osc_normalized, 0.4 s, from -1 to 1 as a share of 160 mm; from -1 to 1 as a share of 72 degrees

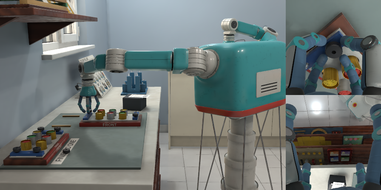R 281 -266 258, 0 0 -100, 0 100 0, 126, tips 0 -73 123, 72 0 123, 0 72 123, -72 0 123. L 565 474 63, 0 0 -100, 80 -60 0, 33, tips 0 24 123, 23 0 123, 0 -23 123, -24 0 123. Base. Camera -836 1261 457, 76 -62 -20, -63 -77 -2

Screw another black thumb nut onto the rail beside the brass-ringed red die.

[0.000, 0.000, 0.000, 0.000, 0.000, 0.000, -1.00, 0.000, 0.000, 0.000, 0.000, 0.000, 0.000, 0.000, 0.000, 0.000, 0.000, 0.000, 0.000, -0.001, 0.000, 0.002, -0.005, -0.005, 0.690, 0.46, 0.000, 0.003, 0.006, 0.000, 0.000, 0.000, 0.000, 0.000, 0.000, 0.000, 0.000, 0.000, 0.000, 0.000, 0.000]
